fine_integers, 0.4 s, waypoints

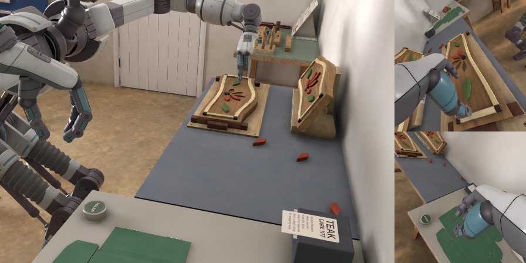R 401 -641 273, -1 1 -100, 94 35 0, 23, tips 21 36 154, 34 79 155, 9 80 155. L 728 426 83, -1 0 -100, -1 100 0, 60, tips 22 -4 153, 22 -114 155, 9 -55 93. Camera 721 -1272 609, -9 89 -44, 99 13 6
40113,-64070,27281,-17887,-25730,-17,2286,2139,3630,15365,3381,7947,15516,884,7967,15479,72784,42605,8314,93,-31300,-15,5971,2183,-422,15310,2176,-11408,15525,858,-5459,9346

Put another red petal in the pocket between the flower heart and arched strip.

40100,-64044,27273,-17887,-25735,-20,2283,2135,3637,15366,3382,7943,15518,884,7961,15483,74878,31719,8327,2871,-31232,92,3797,2185,-2128,15317,2174,-10039,15458,843,-5489,9422
